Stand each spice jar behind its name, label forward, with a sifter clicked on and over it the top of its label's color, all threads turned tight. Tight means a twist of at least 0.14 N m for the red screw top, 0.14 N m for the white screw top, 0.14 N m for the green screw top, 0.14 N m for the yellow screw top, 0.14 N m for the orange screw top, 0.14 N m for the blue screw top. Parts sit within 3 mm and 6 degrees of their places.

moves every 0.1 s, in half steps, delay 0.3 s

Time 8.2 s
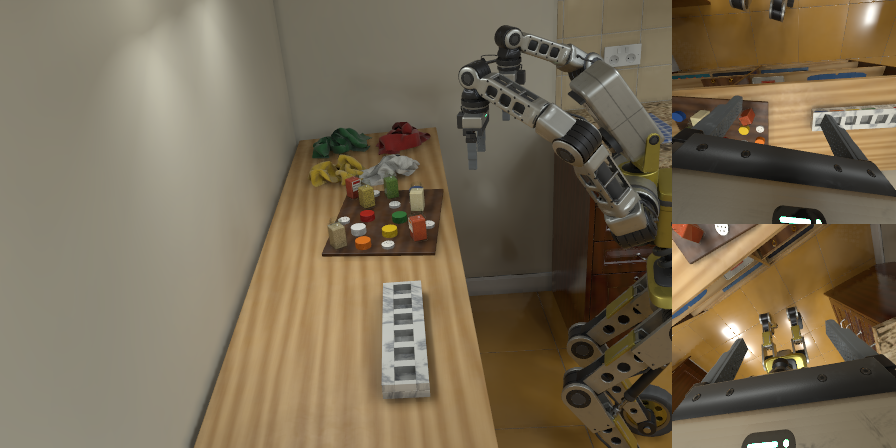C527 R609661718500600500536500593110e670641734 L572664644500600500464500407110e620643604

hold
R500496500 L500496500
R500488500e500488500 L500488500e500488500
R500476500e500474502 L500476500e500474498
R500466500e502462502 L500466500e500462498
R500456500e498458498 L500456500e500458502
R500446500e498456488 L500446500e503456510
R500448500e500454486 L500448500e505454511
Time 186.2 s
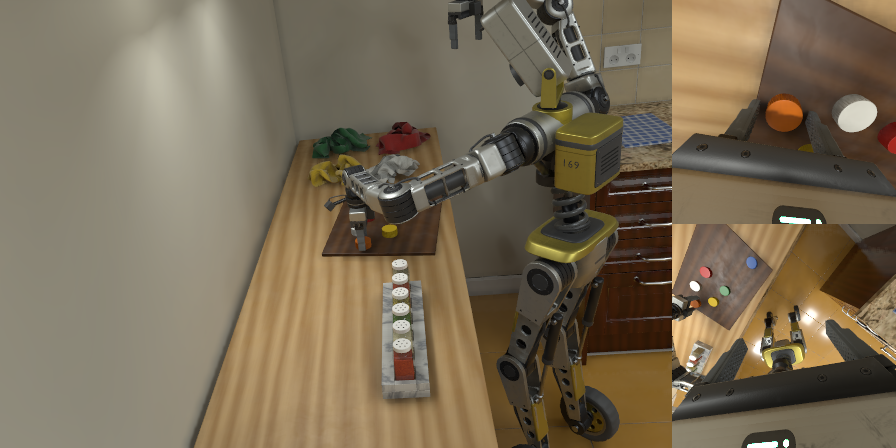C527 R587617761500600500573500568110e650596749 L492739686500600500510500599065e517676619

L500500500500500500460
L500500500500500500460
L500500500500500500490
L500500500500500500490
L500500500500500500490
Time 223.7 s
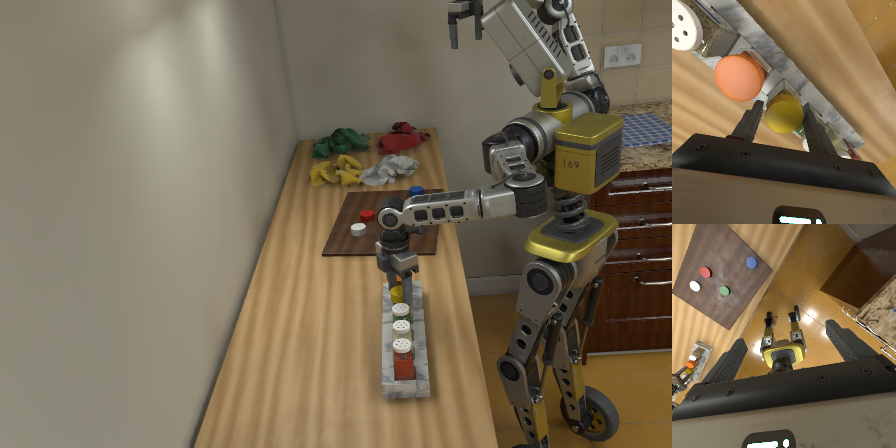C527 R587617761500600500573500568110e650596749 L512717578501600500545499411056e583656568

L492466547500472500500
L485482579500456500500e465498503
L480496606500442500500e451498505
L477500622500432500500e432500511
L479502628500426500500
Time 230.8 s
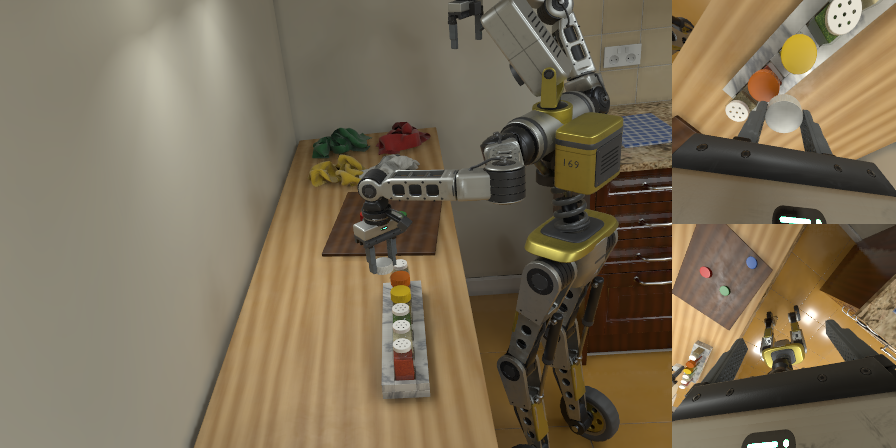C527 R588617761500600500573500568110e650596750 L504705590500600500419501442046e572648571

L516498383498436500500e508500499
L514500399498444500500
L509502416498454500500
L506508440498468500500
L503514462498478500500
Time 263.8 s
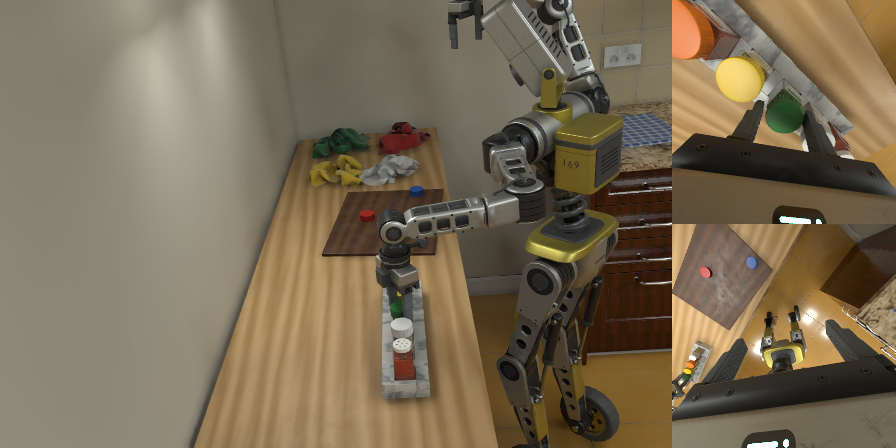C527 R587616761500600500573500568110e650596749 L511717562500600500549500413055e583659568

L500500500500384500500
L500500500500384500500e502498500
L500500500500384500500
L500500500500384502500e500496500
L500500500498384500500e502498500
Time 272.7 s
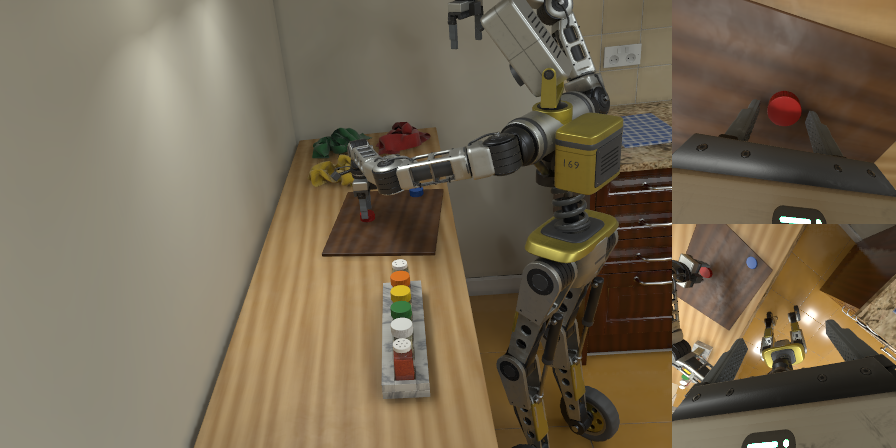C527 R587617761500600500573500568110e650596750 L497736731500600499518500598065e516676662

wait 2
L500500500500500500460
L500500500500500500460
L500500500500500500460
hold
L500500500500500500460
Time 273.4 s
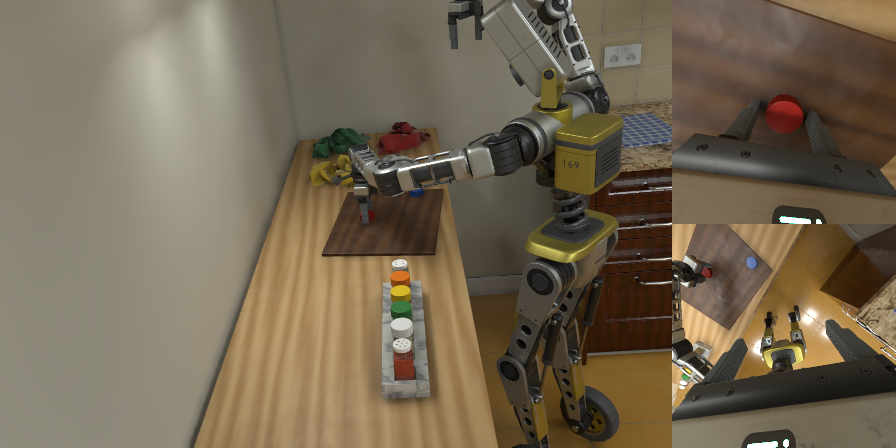C527 R587617761500600500573500568110e650596750 L497739731500600500518500598065e516677662

L500500500500500500490
L500500500500500500490
L500500500500500500490
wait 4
L501478494500498500500
L500456484500492502500
L501450462500480502500
L505460434500468500500
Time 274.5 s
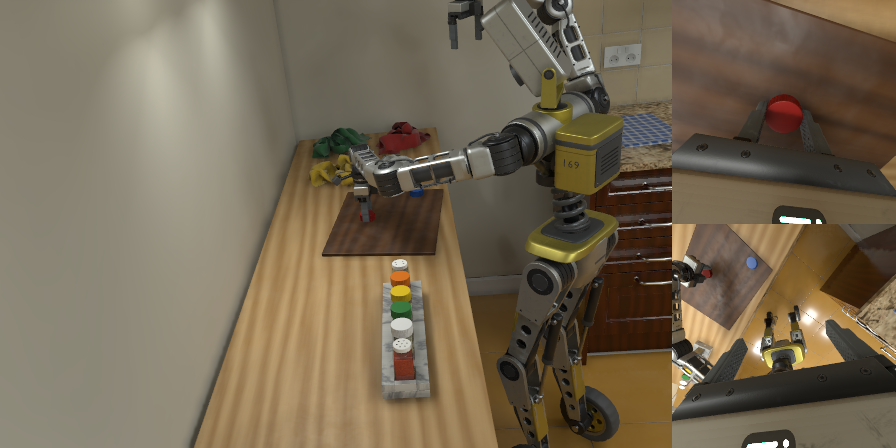C527 R587617761500600500573500568110e650596750 L497739731500600500518500598046e516677662

L505466406500454498500
L505470386500442498500
L507470378500438500500
L509472374500438500500
L507470374500436498500
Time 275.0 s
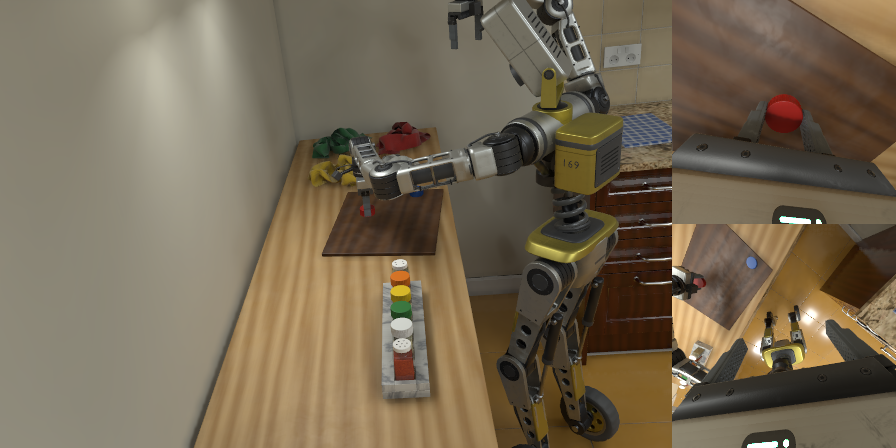C527 R587617761500600500573500568110e650596750 L498728717499600500495500600046e513673646

L507470372498436498500
L507470372498436498500
L507470374500436498500
L507470374500436498500
L507470374498436500500
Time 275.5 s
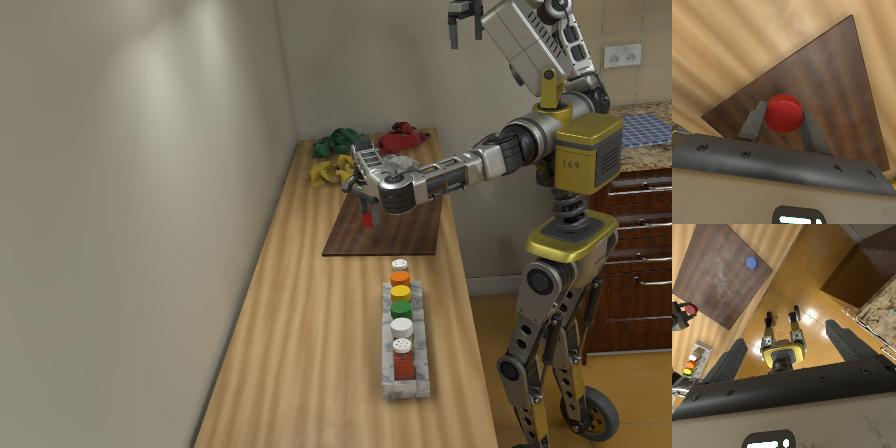C527 R587617761500600500573500568110e650596750 L499719683499600500440499580046e518667613

L507470376498438500500e582470416
L507470376500438500500e589474427
L505472374500436500500e594478434
L507476372500436498500e590480450
L507484374500436498500e589484458
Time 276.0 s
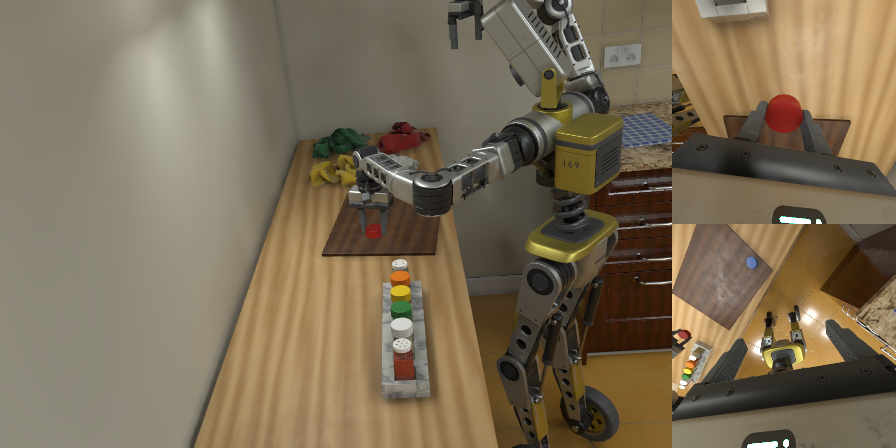C527 R587617761500600500573500568110e650596750 L501711649499600500405499532046e538658586

L505492372498436500500e583486467
R500500500 L505496372498436500500e574488476
L507498372500436500500e567488483
L507498372500436500500e558490488
L506498370498436500500e545494492
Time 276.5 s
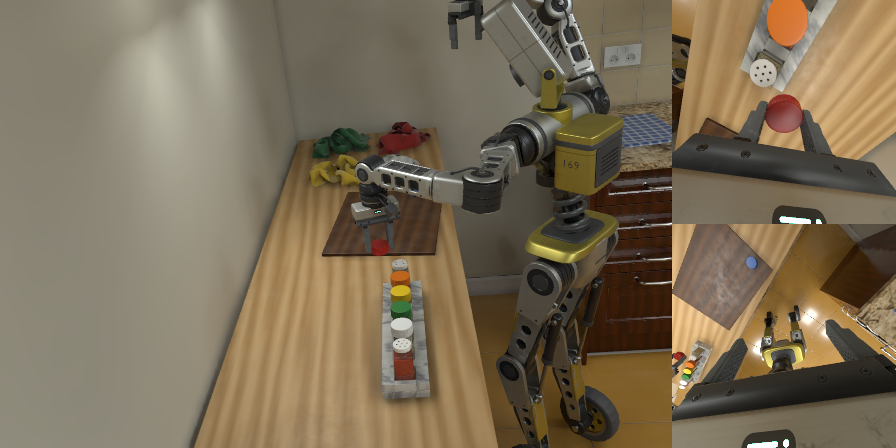C527 R587617761500600500573500568110e650596749 L503706614500600500404500472046e562653573

L505498372498436500500e535498495
L507498372498436500500e523498497
L507496372498436500500e510498499
L507496372498436500500e498498502
L505498374498438502500e486498502
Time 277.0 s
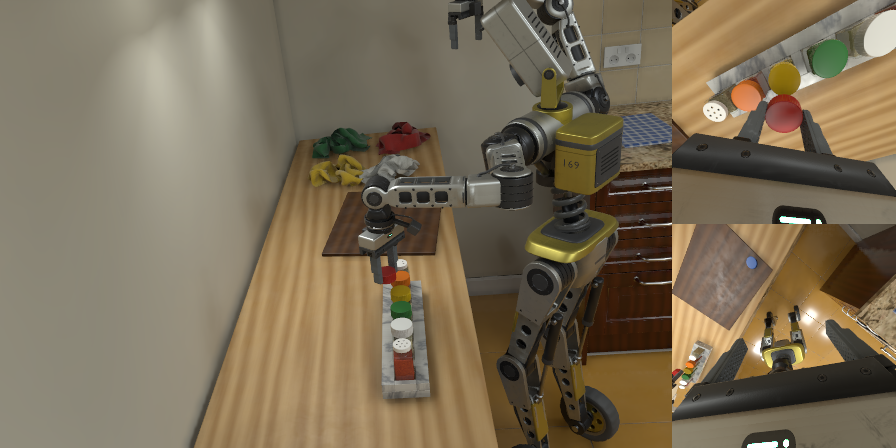C527 R587617761500600500573500568110e650596750 L505705579500600501438500422046e577651570

L504498379498442502500e471504502
L504500394500448500500
L502504411500456500500
L500508437498468500500
L499512462498480500500
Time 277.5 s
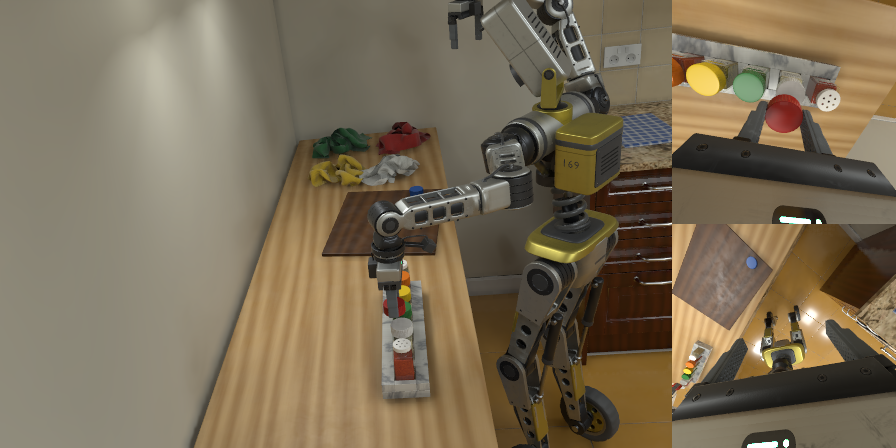C527 R587617761500600500573500568110e650596750 L507704544500600500492500400046e575651570

L498510482498490500500
hold
hold
hold
hold
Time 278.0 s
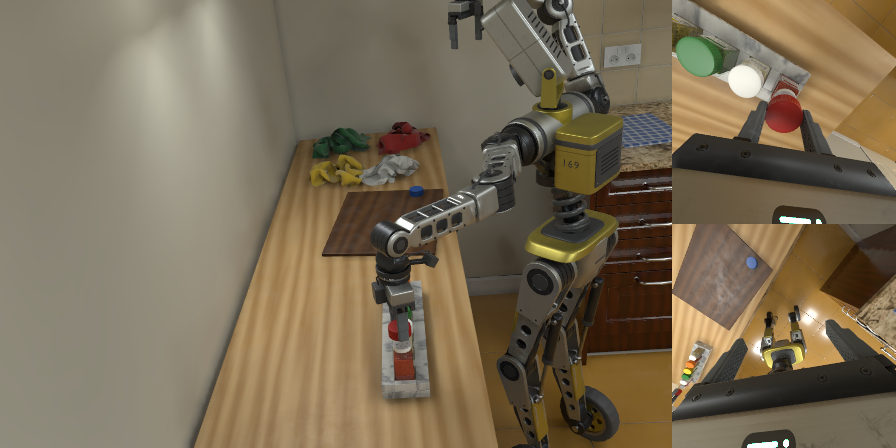C527 R587617761500600500573500568110e650596750 L508707529500600500520500402046e566653571

L500504502
L502510502
L502512500
L502512500
L500510502
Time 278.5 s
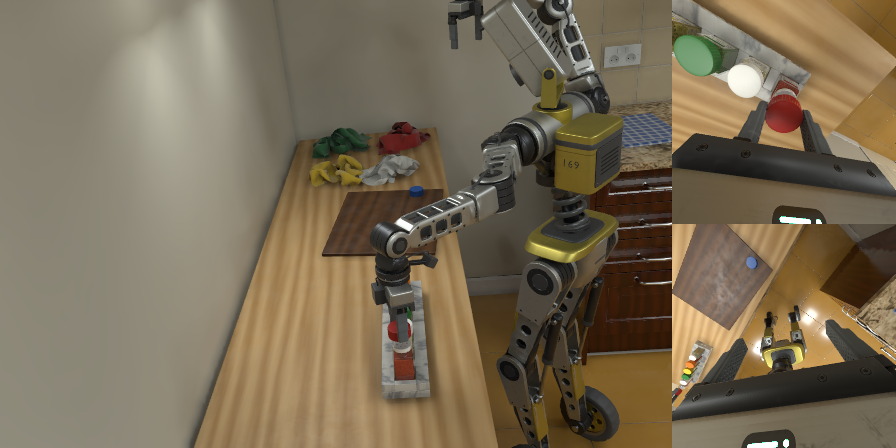C527 R587617761500600500573500568110e650596750 L508707529500600500520500402046e566653571

L500510500
L500512500
L498512500
L498510500
L500510500
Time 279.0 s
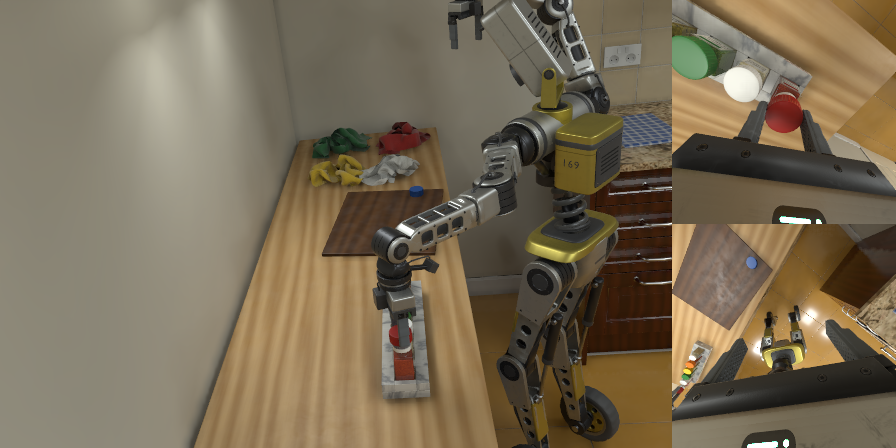C527 R587617761500600500573500568110e650596750 L508710529500600500520500402046e567654571

L502512500
L500512500
L498500500
L498500500
hold
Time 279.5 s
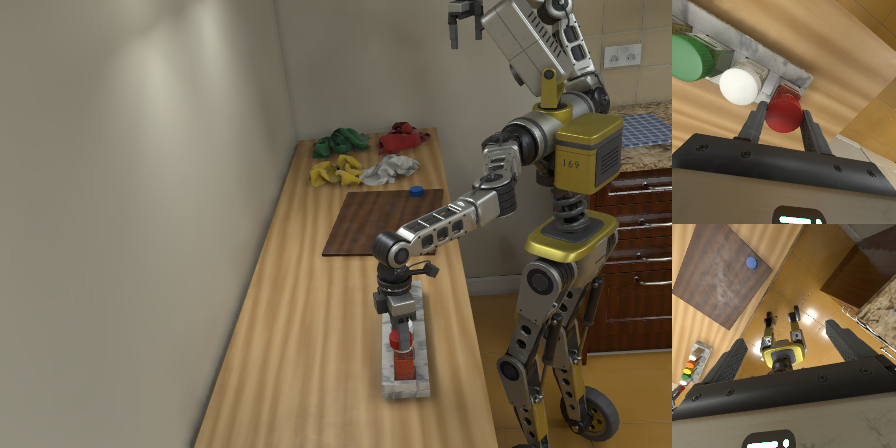C527 R588617761500600500573500568110e650596750 L508713529500600500520500402046e567656571

hold
hold
hold
L500494500
L500488500
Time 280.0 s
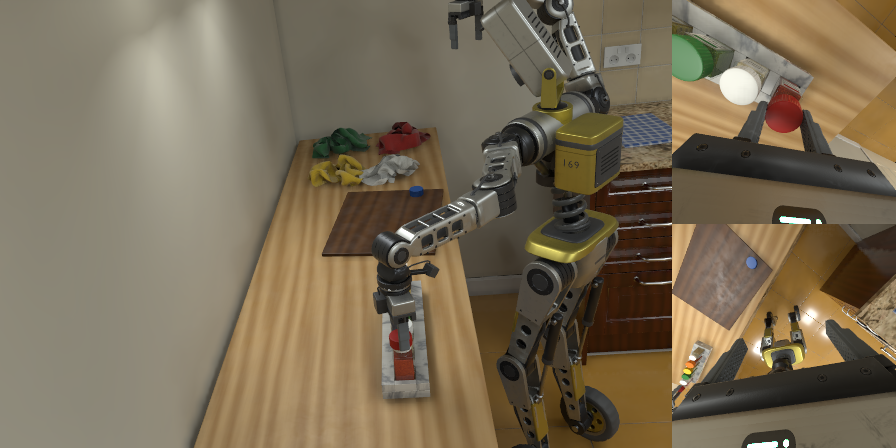C527 R588617761500600500573500568110e650596750 L508713529500600500520500402046e567656571

L500484500
L500486500
L500492500
hold
hold
hold
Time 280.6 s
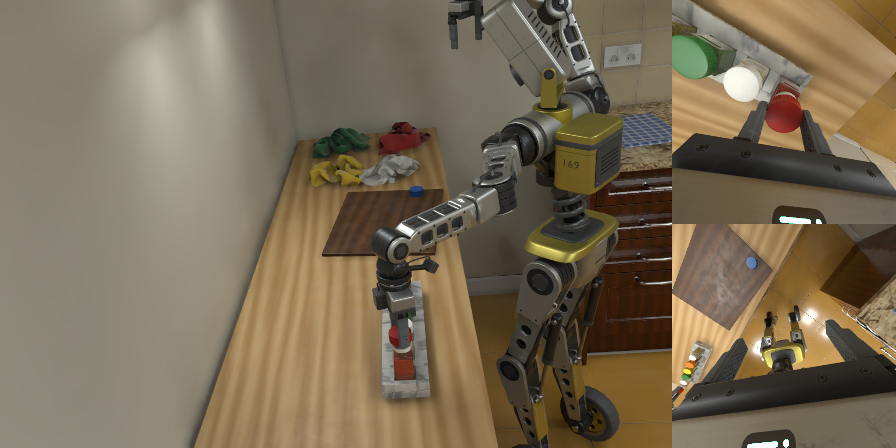C527 R587617761500600500573500568110e650596750 L508710529500600500520500402046e567654571

L502504500
L502508500
L500510498
L500512500
L500512500
L500510500
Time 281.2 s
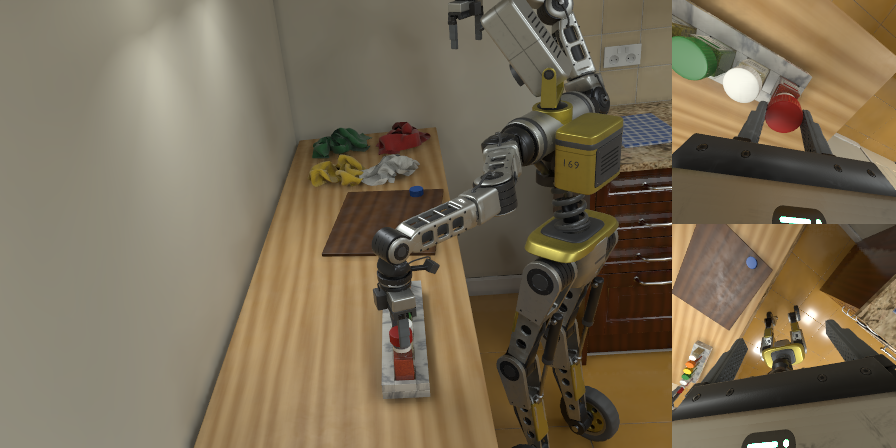C527 R587617761500600500573500568110e650596750 L508711529500600500520500402046e567654571

L500510500
L500510500
L500510500
L500510500
L500512500
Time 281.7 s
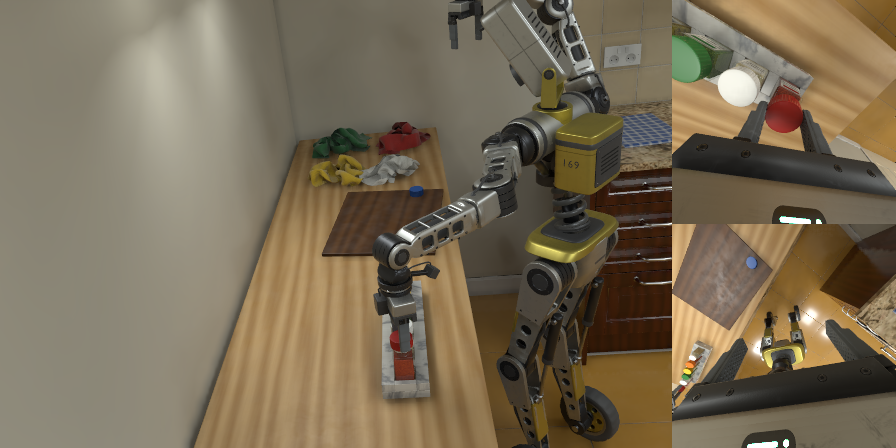C527 R587617761500600500573500568110e650596750 L508714529500600500520500402046e567656571

L500512500
L500510500
L500510500
L498502500
hold
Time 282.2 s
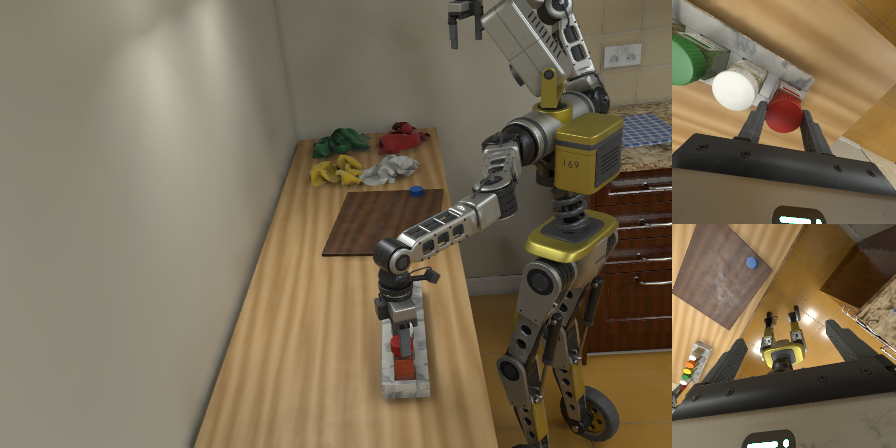C527 R588617761500600500573500568110e650596750 L508716529500600500520500402046e567657571

hold
L500502500
hold
hold
L500504500500528500500
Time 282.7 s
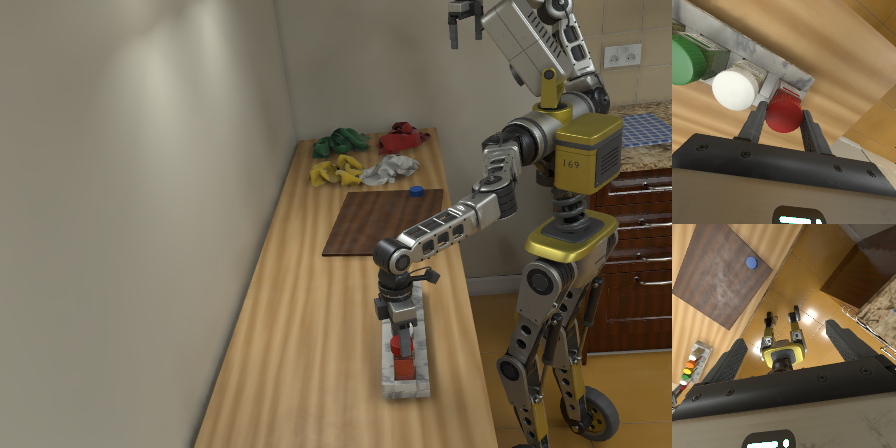C527 R588617761500600500573500568110e650596750 L508716529500600500520500402046e567657571

L500506500500558500500
L500506500500586500500
L500506500500604500500
L500506500500614500500
L500506500500618500500e500512498
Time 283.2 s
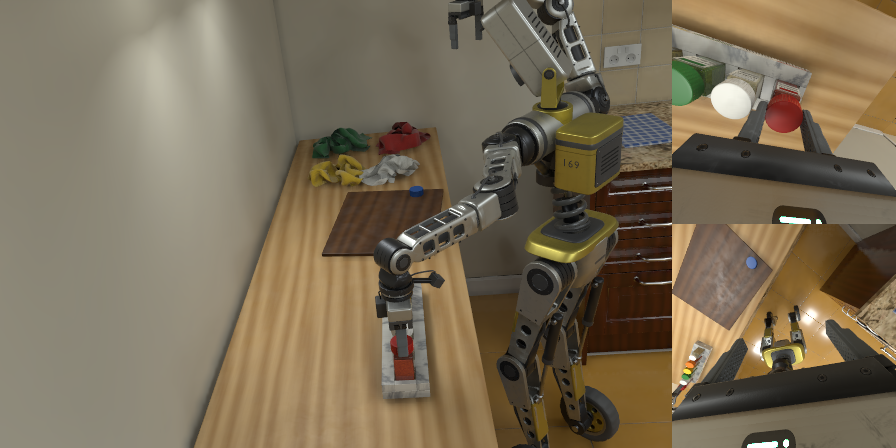C527 R588617761500600500573500568110e650596750 L508716529499600500492500400046e567657571

L498506502500618500500
L498506502500616500500
L498506502500616500500
L500506502500618500500
L500506502500618500500e506508499
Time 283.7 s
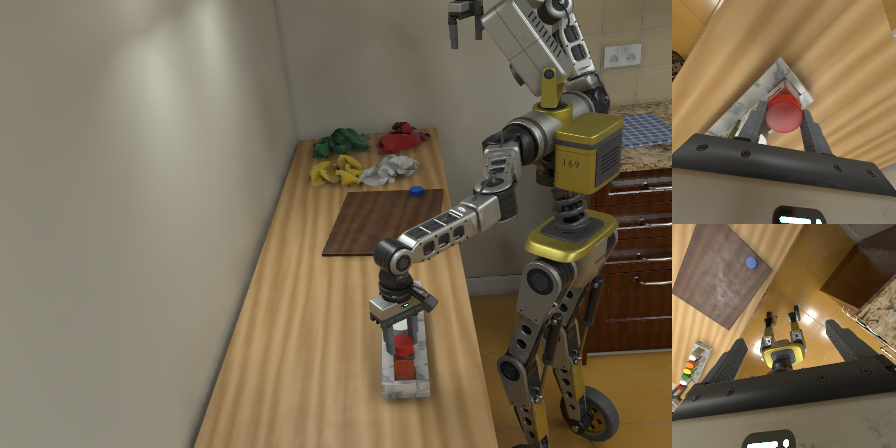C527 R588617761500600500573500568110e650596750 L508716529500600500409500458046e567658571

L500506500502616500500
L498506500502616500500
L498506502502618500500
L500506502500618500500e506510499
L500506502502616500500
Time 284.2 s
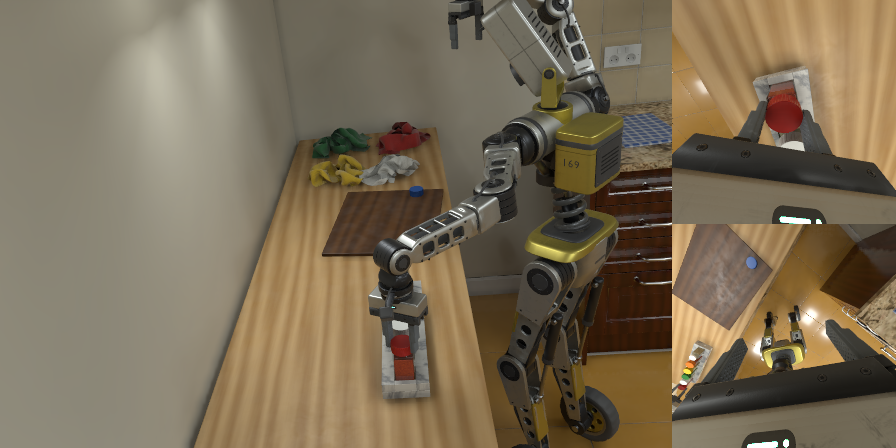C527 R588617761500600500573500568110e650596750 L508716529500600500420500560046e567658571

L500506502502616500500
L500506502502618500500
L500506502502618500500
L500506502502616500500e502506500
L500506502502616500500
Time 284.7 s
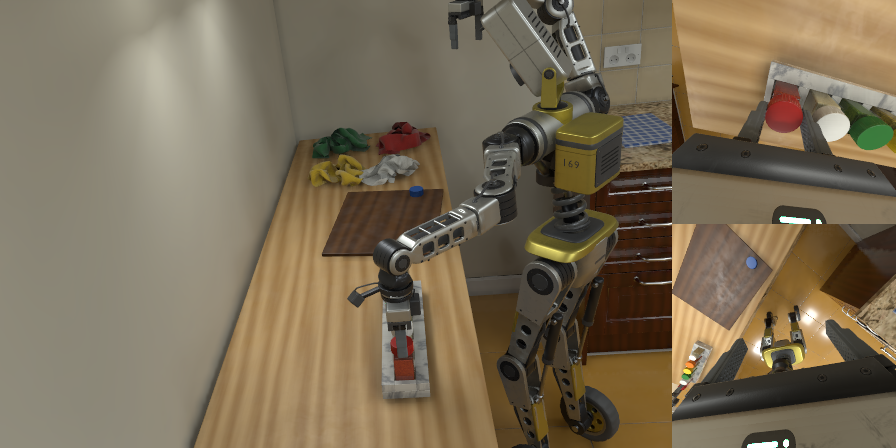C527 R588617761500600500573500568110e650596750 L508717529500600499515501599046e567659571

L500506502500618498500
L500506502500618498500e502508500
L500506502502618498500
L500506502502616498500
L500506502500614498500
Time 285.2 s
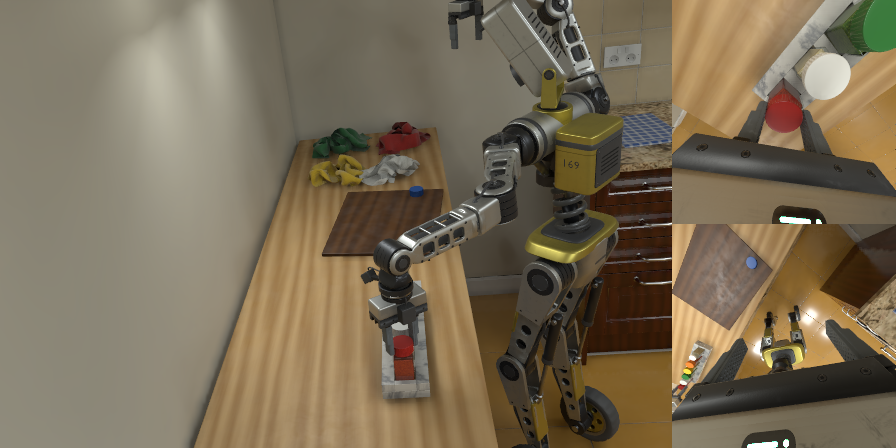C527 R588617761500600500573500568110e650596749 L508717529500600499594501533046e567659571

L500506502500596498500
L500506500500572498500
L500506500500542498500
hold
hold
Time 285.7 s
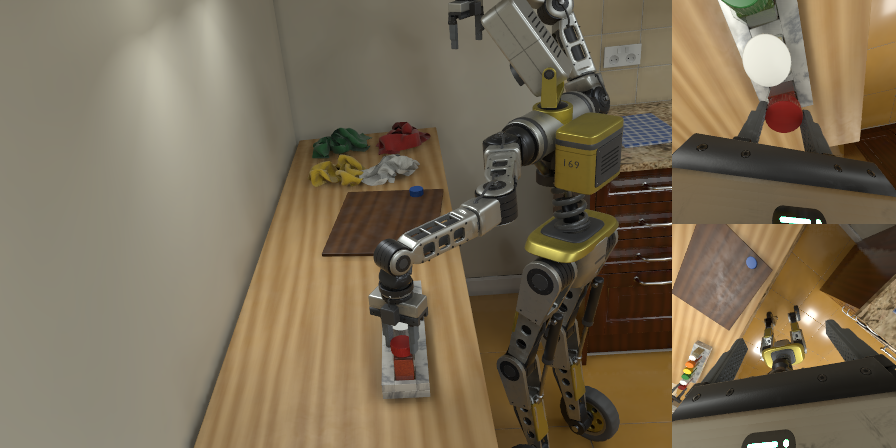C527 R588617761500600500573500568110e650596750 L508717529499600499581500441046e568660571

hold
L500504500500502500510
L500502500500496500509
L500502500500472498500e496510499
L500500500500446498500
L500500502500418500500
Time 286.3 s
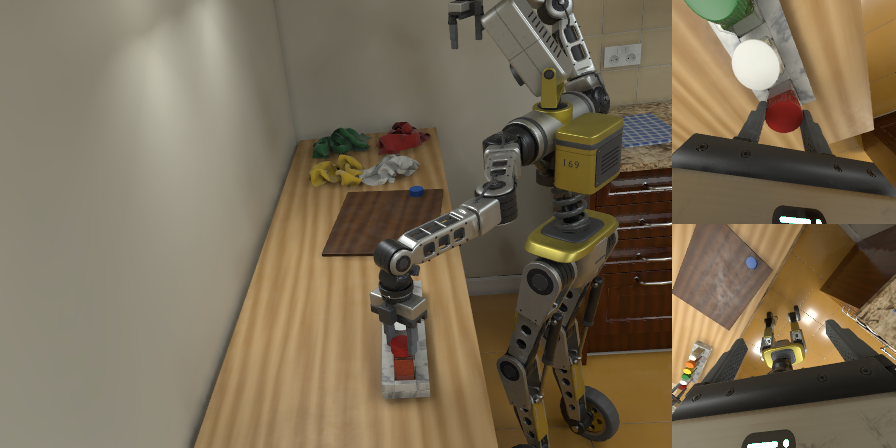C527 R588617761500600500573500568110e650596750 L508717529499600500573500431046e568660571

L500500500500396500500
L500500500500386500500
L500500500500384500500
L500500500500386500500e500504500
L502500500500386500500
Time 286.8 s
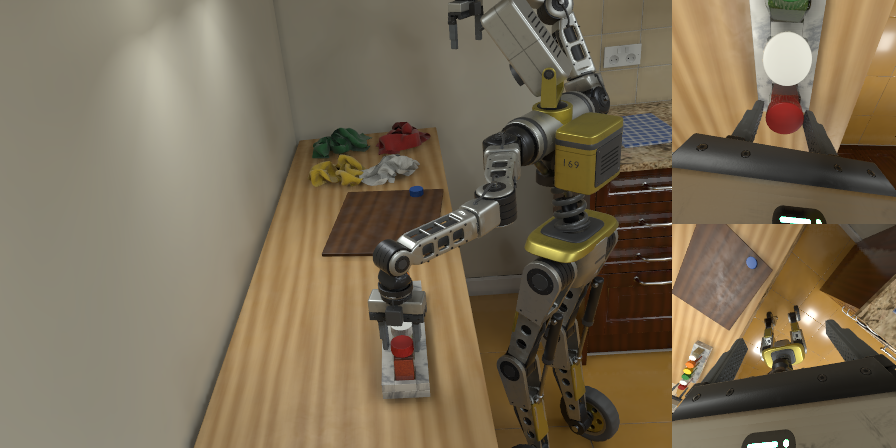C527 R587617761500600500573500568110e650596750 L508717529500600500599500483055e567660571

L500500500500384502500
L500500498500384500500
L500500500500384500500
L500500500500390500500e504502501
L500500500500410500500
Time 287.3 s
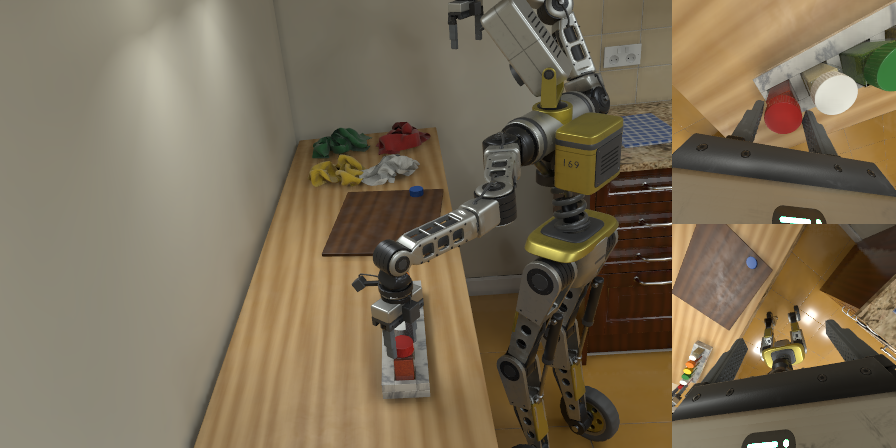C527 R587617761500600500573500568110e650596750 L508717529500600500561500579055e567660571

L500500500500434500500
L500500500500460500500
L500500500500478500460
L500500500500490500460
L500500502500496500490
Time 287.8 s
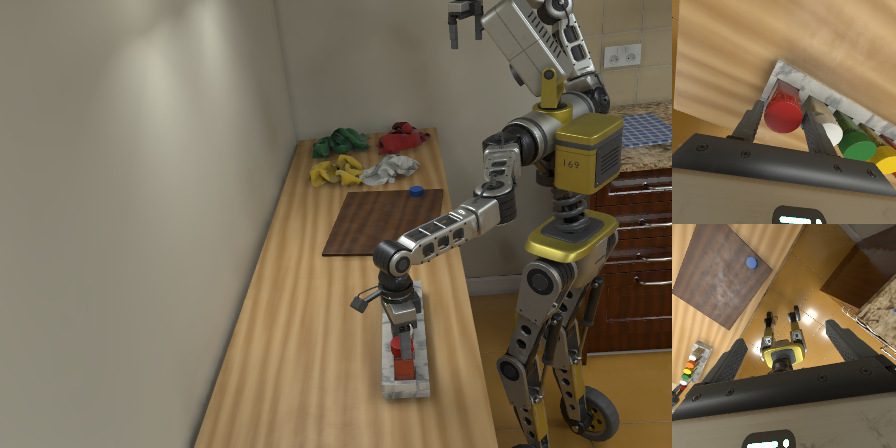C527 R587617761500600500573500568110e650596750 L508717529500600500477500597055e567659571

L500500500500498500490
L500500500500500500490
hold
hold
hold
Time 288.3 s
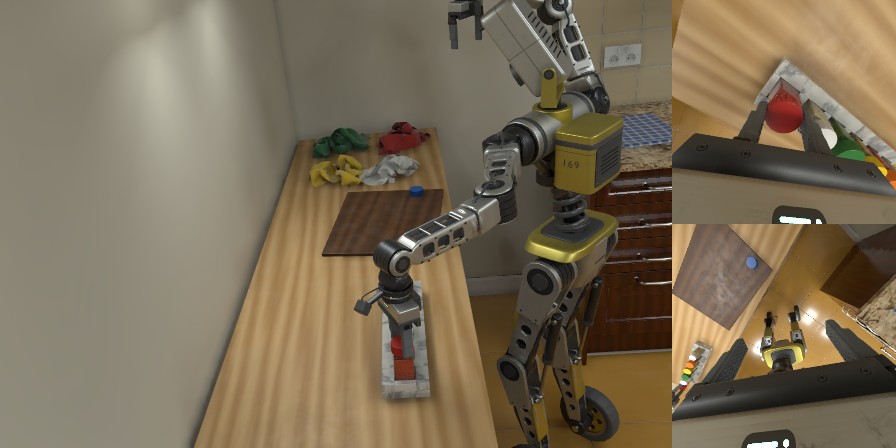C527 R587617761500600500573500568110e650596750 L508717529500600500466500594046e567659571

hold
L500502500500528500500
L500504500500556500500
L500504500500578500500
L500504500500592500500
L500504500500600500500e498508498
L500504500500600500500
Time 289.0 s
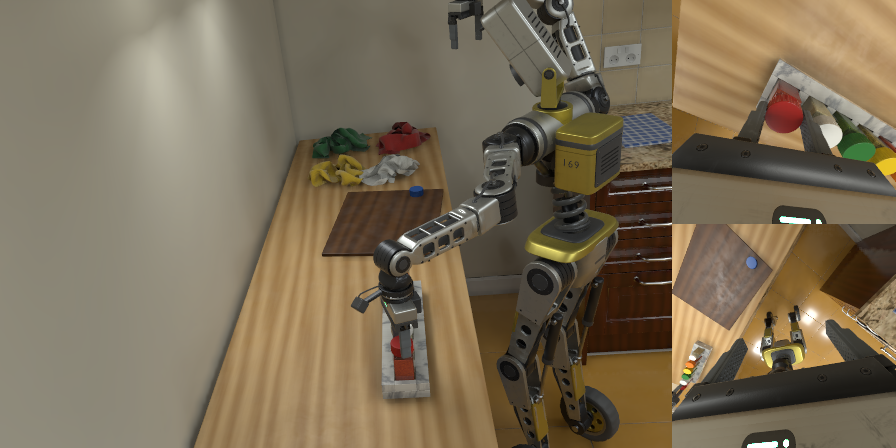C527 R588617761500600500573500568110e650596750 L508717529500600500485500599046e567659571

L500504500500600500500
L500504502500602500500
L498504502500602500500
L498504500500598500500e502508500
L498504500502582500500
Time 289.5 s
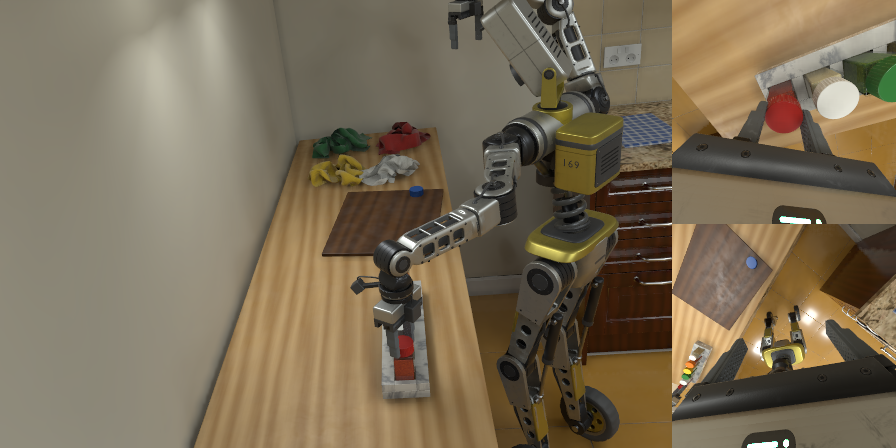C527 R588617761500600500573500568110e650596750 L508717529500600500568500573046e567660571

L500504500502564500500
L500504502500546500500
L500504502500534500500
L500504502500526500500
L500504502502522500500
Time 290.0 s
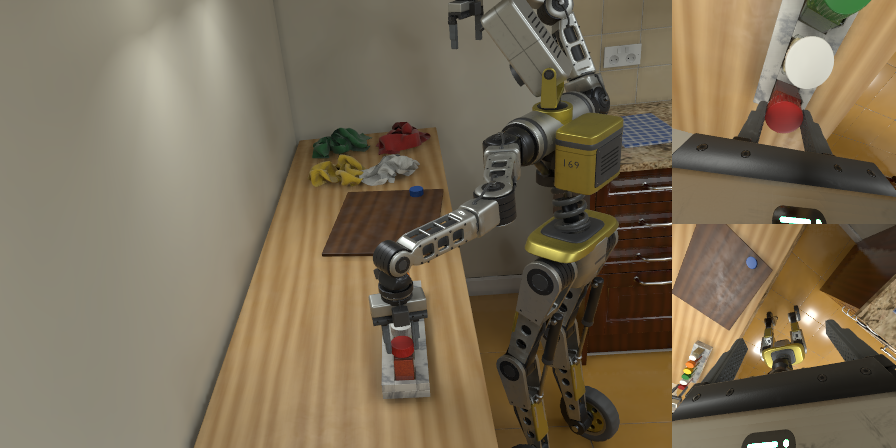C527 R588617761500600500573500568110e650596750 L508717529500600500600500503046e567660571

L500504502502522500500
L500504502500522500500
L500504502500520500500
L500504502502520500500
L498504502502520500500
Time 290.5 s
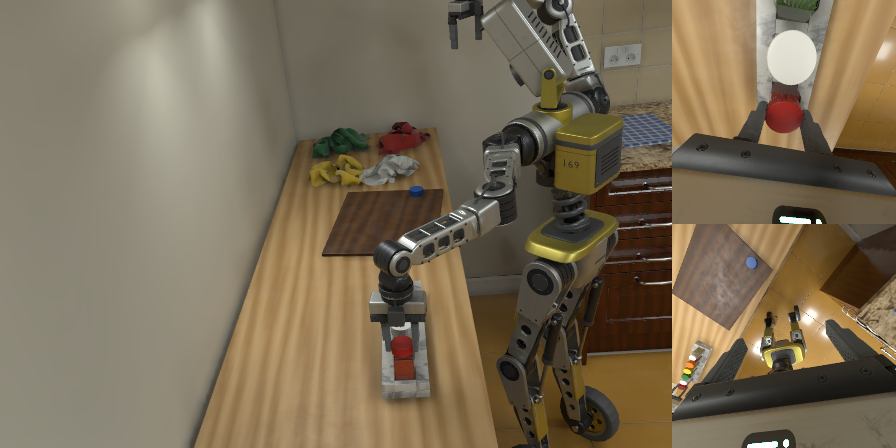C527 R588617761500600500573500568110e650596750 L508717529500600500598500479046e567660571

L498504502500522500500
L498504502500524500500
L500500500500496500500
hold
hold
